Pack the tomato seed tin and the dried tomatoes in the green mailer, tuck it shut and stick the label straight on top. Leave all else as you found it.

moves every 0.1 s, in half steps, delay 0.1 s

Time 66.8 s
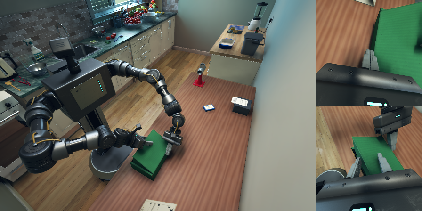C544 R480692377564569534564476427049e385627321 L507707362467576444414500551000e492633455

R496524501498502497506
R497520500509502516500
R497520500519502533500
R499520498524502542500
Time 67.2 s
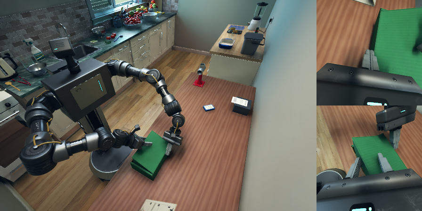C544 R480695377560571537566483426055e386628322 L507707362467576444414500551000e492633455

R497522500524502542500
R497524500519502536500
R497530500516504528500
R499530498512502519500
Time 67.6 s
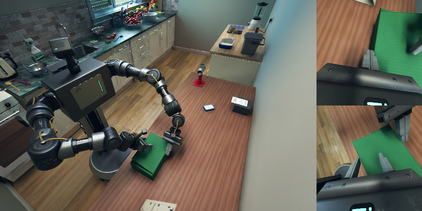C544 R479698377542578546567508426054e391628325 L507707362467576444414500551000e492633455

R499528498506502511500
R500522497502502506500
R500516497
R500512497
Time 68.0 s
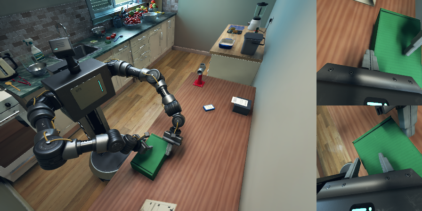C544 R479701378539578548566513426054e393630326 L507707362467576444414500551000e492633455

hold
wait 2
R500502497 L502494503
R498494491498502501496 L508486507
R494480472494506502500 L518466517
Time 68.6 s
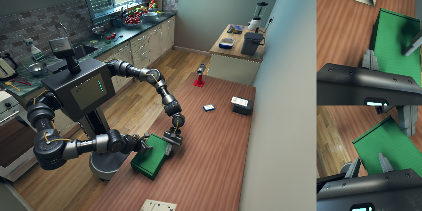C544 R479701378539578548566513426054e392630326 L507707362467576444414500551000e493632455

R487464450487512500500 L523450528500498500531
R475456416477518499500e461440481 L517446542500494500500
R465456386467524499500e449432478 L503454555497490500500
R462458369462526499500e445434479 L484468566496486501500
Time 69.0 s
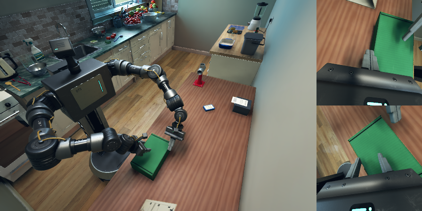C544 R475695365543583535559504419050e385620323 L511698368469576443413500549009e497624465

R462462361462528499500e448442484 L470480574496482501500
R460460358462528499500 L461486579497480502500
R457460355459530498500 L455488581496478501500
R456458353459530498500 L454488582494478502500
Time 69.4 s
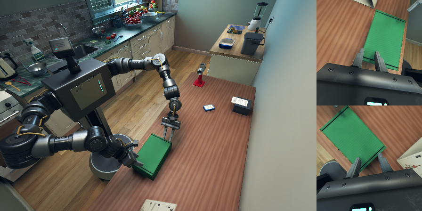C544 R468687338548588504542481411050e375610319 L505694383476574437407501537031e503618487

R457458355459530498500 L454488582494480502500
R456456356459530498500 L456490582495480504500
R457456358460530500500e477470502 L457490579497480502500e500492590
R457456358460530500500e482474503 L457492579497478502500e496494588
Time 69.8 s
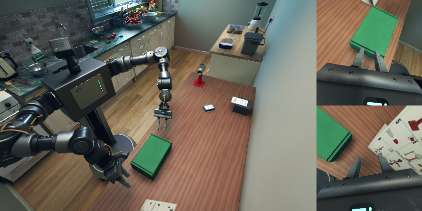C544 R459678309547583471524456413050e368604319 L496691399486571432403502522031e504616507

R455454359459530498500e487480502 L457490579496478501500e492496586
R454454357459530498500 L456490582494478502500e491512592
R455452359459530498500e490510493 L456490582494480502500e488524591
R455456366462528499500e494518489 L458492578497480502500e486524582
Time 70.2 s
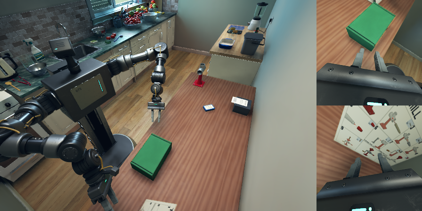C544 R450669281539571441507434425050e365602318 L488689415496569427400501507031e502618525

R459462381464526499500e498516491 L464492569497482502500e481514569
R470470410472518499500e501514494 L474492549498488501500
R483480443482512499500e500520493 L484496532498492501500
R493492473e500518493 L492500516
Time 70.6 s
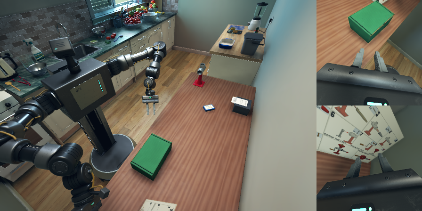C544 R443662260529556422496419441050e364605317 L481688428503567426400500496031e500620536

R497498490
hold
hold
hold
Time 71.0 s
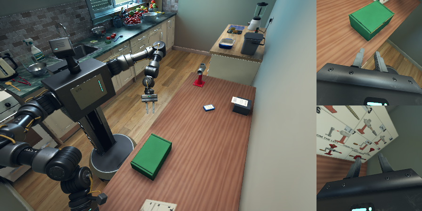C544 R442661257528554421495418443050e364606316 L481688429504567426400500495031e499620537

hold
hold
R501502502
hold
R501500502
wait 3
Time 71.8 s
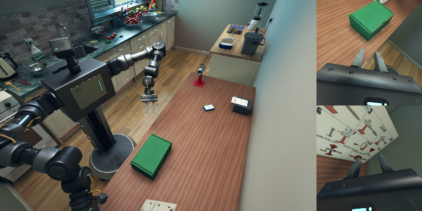C544 R442661258528554421495418443050e364606316 L481688429504567426400500495031e499620537

B497500504
B487500516
L498498501 B473499533
R497492510 L494496509 B461498549
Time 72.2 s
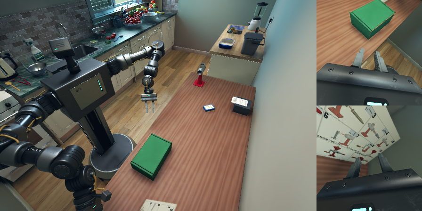C544 R449663264532555423498419442050e367606320 L479688437507568427401500490031e491620547

R496486515 B453498558
L494496509 B448497563
L500498500 B447497564
B452497559
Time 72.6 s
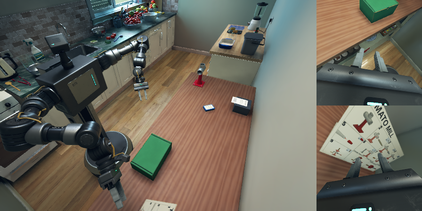C544 R466661298546554429509418443050e376606336 L462688474521567429404500471031e454620582

B459498550
L500500497 B471499535
R504506495 B483500519
R504508492 L506504491 B497500509
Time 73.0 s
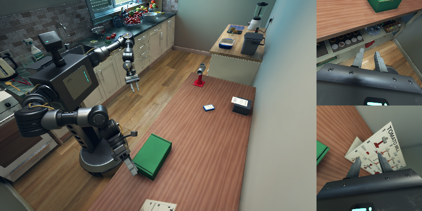C544 R471660319553554435515418445050e379606346 L448687493530566431408500460031e428620599

R504508489 B508500512
R505506494 B517500523
R507502502 B525501536
L503502508 B533501546
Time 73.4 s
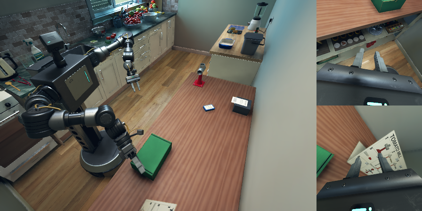C544 R487662324557554438518418445050e392606347 L454687497533567434411500455031e428620603

R506500508 L503502508 B539502554
R504502502 B545503561
R504504502 B550503568
B554504570
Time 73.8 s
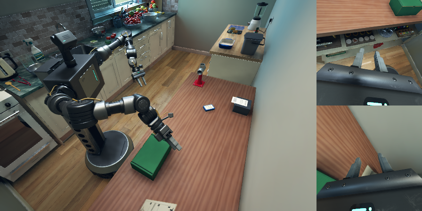C544 R532662353567554450528418449050e434606359 L467688517545567441420500440031e423621617

L500500503 B557504575
B559504577
R500498503 B560505579
B559505579
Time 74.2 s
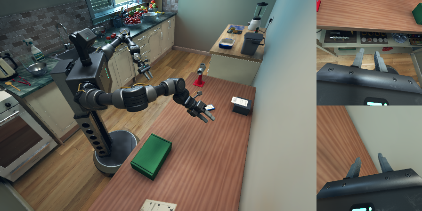C544 R581662402577554467539418457050e485606384 L480687546557567453436500423031e413620632

B556504573
B554504567
R496496498 B549503563
B543503556
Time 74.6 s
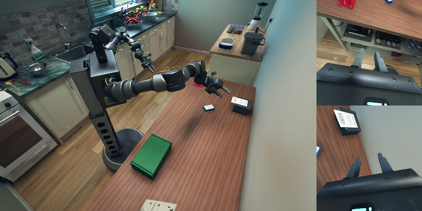C544 R615662455582554484547418467050e525606417 L486688574566567466454500411031e402621644

B537502549
B529502538
R495496494 L498498497 B522501528
B514501517
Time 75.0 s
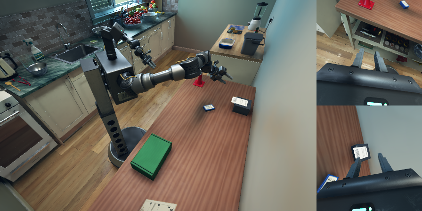C544 R629662489584554494551418473050e545606440 L486688591570567474466500406031e394621649

R497498490 L500498493 B506501507
hold
hold
hold
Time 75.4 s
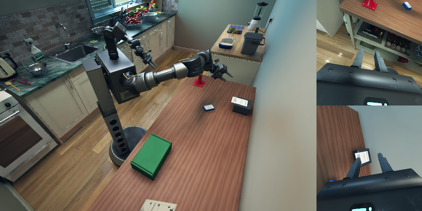C544 R630662490584554495551418473050e546606441 L487688591570567475467500406031e395621650

L500500503
R501500502
hold
hold
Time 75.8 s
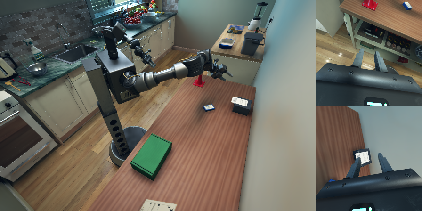C544 R630662491584554495551418473050e546606441 L486688592570567475467500406031e394620650

hold
hold
hold
R502508499 B500500500
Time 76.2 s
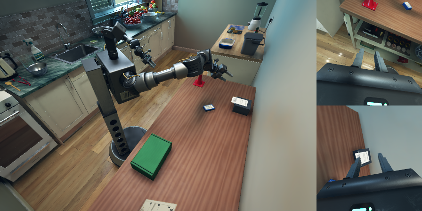C544 R630661491584554495551418473050e546606441 L486688592570567475467500406031e394620650

R501518494
R500540490
R502562486500502500500
R506588481
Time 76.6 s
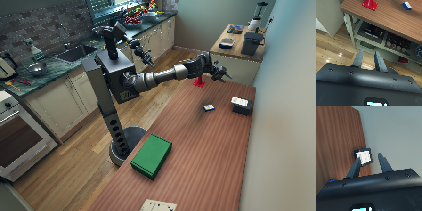C544 R630669490584554495551418473050e548610440 L486688592570567475467500406031e394620650

R508606477500502500500
R514614472500502500500
R520608470500502500500e515578486
R527594470500502500500e511568492
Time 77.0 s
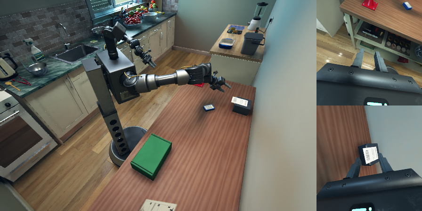C544 R633690485584554493551418472050e551623439 L486688592570567475467500406031e394620650

R533572473500502500500e506552498
R529546479e503532500
R520526487e505520504
R510510493
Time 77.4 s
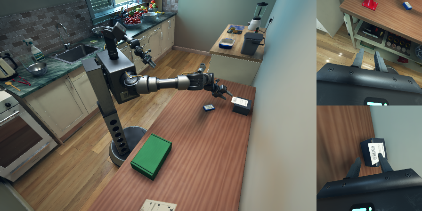C544 R639701480584554492550418472050e551631439 L486688592570567475467500406031e394620650

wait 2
R500500500
hold
R502500499
R505500496
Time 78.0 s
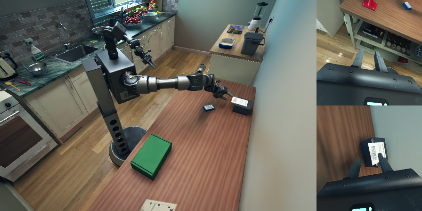C544 R639702480584554493550418472050e551631439 L486688592570567475467500406031e394620650

R511498492
R520498487500502500500
R528498484e499516496
R531498482e501518494
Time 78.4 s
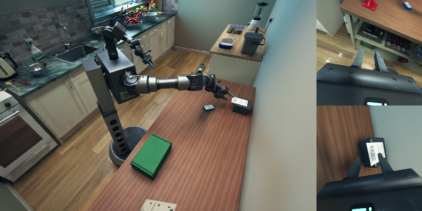C544 R642701478584554492550418472050e552632439 L486688592570567475467500406031e394620650

R528498481e500516493
R520496487e500504500
R510498493e500502500
R504498499
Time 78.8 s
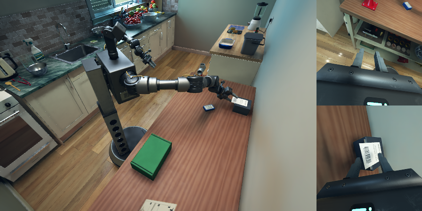C544 R647701475584554492550418472050e552634438 L486688592570567475467500406031e394620650

hold
hold
hold
hold
hold
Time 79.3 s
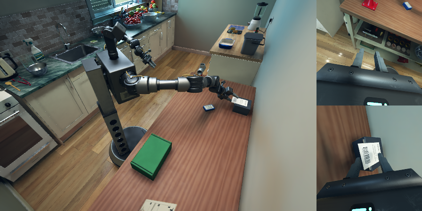C544 R648701475584554492550418472050e552634438 L486688592570567475467500406031e394620650

R499500498
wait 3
R500498500500500500460
R500498500500500500460
R500498500500500500460
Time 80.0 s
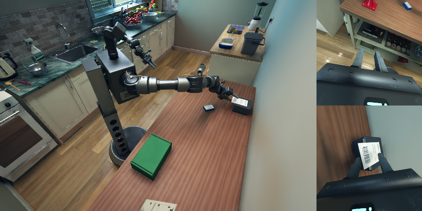C544 R648701475584554492550418472043e552634438 L486688592570567475467500406031e394620650

R499500498500500500472
hold
hold
hold
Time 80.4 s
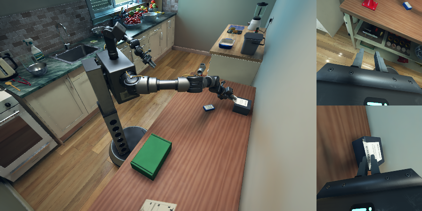C544 R648701475584554492550418472006e552634438 L486688592570567475467500406031e394620650

hold
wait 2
R500500500500500500497
hold
hold
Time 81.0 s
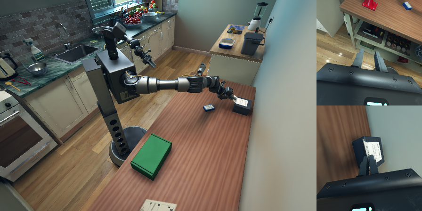C544 R648701475584554492550418472000e552634438 L486688592570567475467500406031e394620650

hold
R500498500
R500494500
R503484498
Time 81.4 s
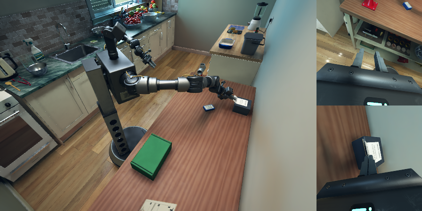C544 R648700475584554492550418472000e552634438 L486688592570567475467500406031e394620650

R508470497
R511458494
R514448492
R509440496
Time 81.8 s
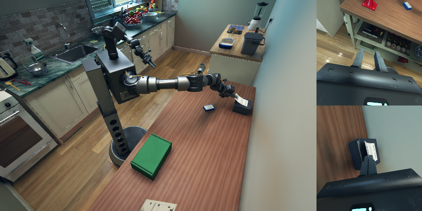C544 R650693474584554492550418472000e551630437 L486688592570567475467500406031e394620650

R501432502500498500500
R482430519500492500500
R459432538500482500500
R435442563500472500500
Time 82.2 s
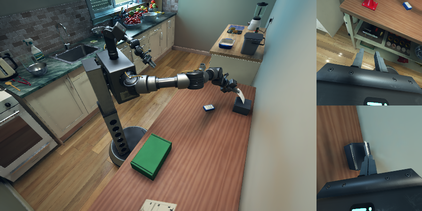C544 R646680477584554497552418475000e550622433 L486688592570567475467500406031e394620650

R418450581500464500500
R406454592500460500500
R400456597500458500500
R398458598500456500500e486466478
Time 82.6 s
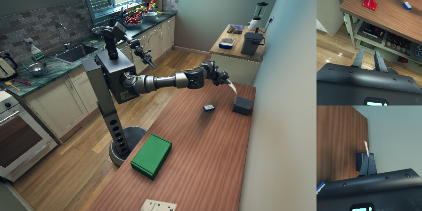C544 R629670494582554518556418489000e547615426 L486688592570567475467500406031e394620650

R397458596500456500500
R397460596500456500500
R396458597501456502500
R394458599501456502500
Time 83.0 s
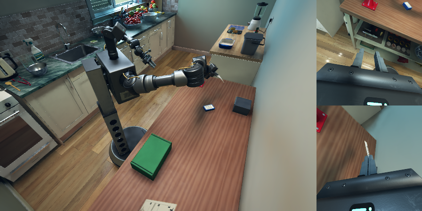C544 R608662513573554542557418506000e545610424 L486688592570567475467500406031e394620650

R396458597501456502500e494470515
R393458597500456500500
R393456597500456500500
R396458592500458500500
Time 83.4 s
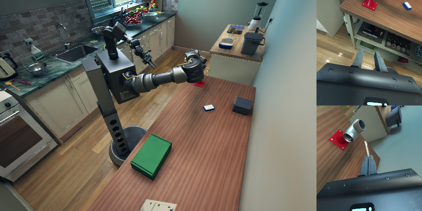C544 R590654530560554559553418520000e544605427 L486688592570567475467500406031e394620650

R403462584501460502500
R421470568501466502500
R446478548500476500500e495482521
R469488525500488500500e495486514
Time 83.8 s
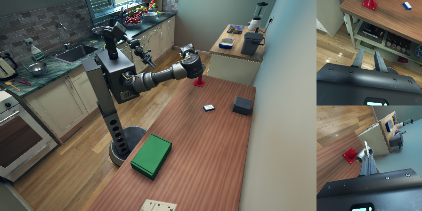C544 R571647546542554573546418534000e544601434 L486688592570567475467500406031e394620650

hold
hold
R502500499
hold
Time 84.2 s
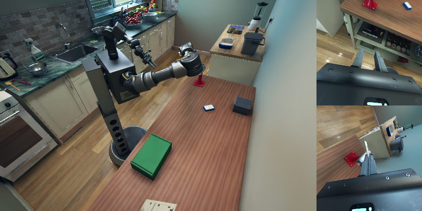C544 R570646547541554574546418534000e543600435 L486688592570567475467500406031e394620650

hold
hold
B500500498
B498500492
B496500483
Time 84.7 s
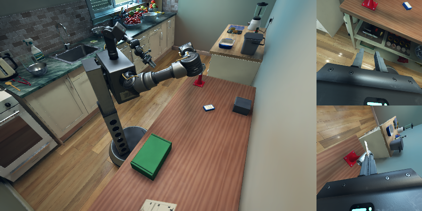C544 R570646546542554573546418534000e543600433 L487688591570567475466500406031e395621650

B493500474
R499498496 B491500466
R499498496 L500498497 B489500459
R499498496 B487501451
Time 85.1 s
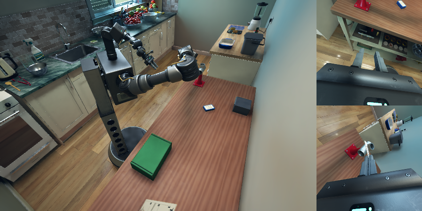C544 R571646528549554569549418529000e533600419 L493688581567567468457500410031e407621649

L500500497 B485501444
B484501439
B483501434
B482501429
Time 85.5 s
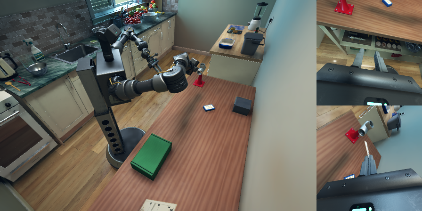C544 R569646494560554559554418520000e511600394 L502688561560567456441500419031e430620643

L500500500 B480501424
B480502422
R499498498 B479502418
R498498497 B479502418
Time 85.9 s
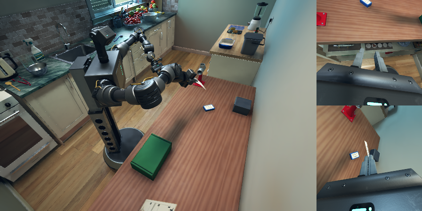C544 R557646452573554543557418506000e476600368 L508688533548567443423500436031e458620630

B479502421
B479502420
R500500503 B479502422
B480502424
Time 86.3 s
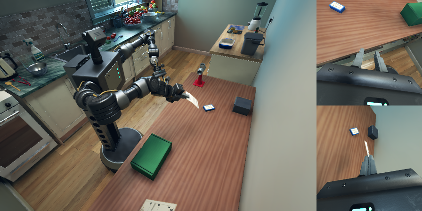C544 R534646413581554524557418492000e436600352 L506688504532567433410500456031e482620610

B482502429
B483502432
B483501437
B485501444
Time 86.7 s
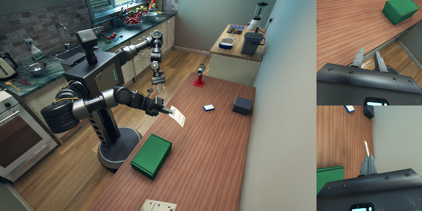C544 R511646388584554508554418482000e407600346 L500688482520567428404500474031e495620594

R501498504 B487501449
B489501455
L503500500 B491501463
B493501472
